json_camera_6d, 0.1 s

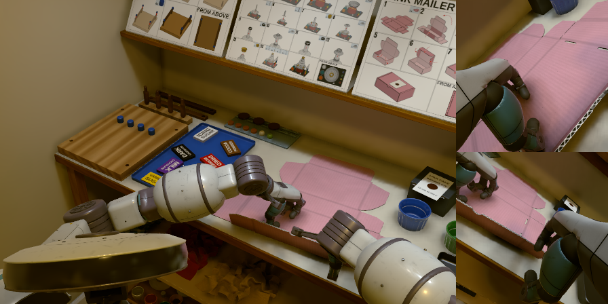R 278 277 1272, 3 79 62, 50 -55 67, 26, tips 24 26 133, 25 90 135, 8 54 93. L 162 207 1504, 1 82 57, -76 38 -53, 25, tips 24 -26 133, 25 -90 134, 8 -54 93. Base. Camera 1852, 0 -82 -57
{"right": {"position": [0.278, 0.277, 1.272], "rotation": [-0.865, -0.290, 0.409, 0.500, -0.546, 0.672], "gripper": 0.026, "thumb": [0.024, 0.026, 0.133], "index": [0.025, 0.090, 0.135], "middle": [0.008, 0.054, 0.093]}, "left": {"position": [0.162, 0.207, 1.504], "rotation": [0.647, 0.433, -0.628, -0.762, 0.376, -0.527], "gripper": 0.025, "thumb": [0.024, -0.026, 0.133], "index": [0.025, -0.090, 0.134], "middle": [0.008, -0.054, 0.093]}, "base": [0.000, 0.000, 0.000]}

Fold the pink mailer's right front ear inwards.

{"right": {"position": [0.284, 0.292, 1.254], "rotation": [-0.865, -0.291, 0.409, 0.502, -0.500, 0.706], "gripper": 0.026, "thumb": [0.024, 0.027, 0.133], "index": [0.024, 0.091, 0.136], "middle": [0.008, 0.054, 0.093]}, "left": {"position": [0.162, 0.225, 1.516], "rotation": [0.644, 0.439, -0.627, -0.765, 0.366, -0.530], "gripper": 0.026, "thumb": [0.024, -0.026, 0.133], "index": [0.024, -0.090, 0.135], "middle": [0.008, -0.054, 0.093]}, "base": [0.000, 0.000, 0.000]}
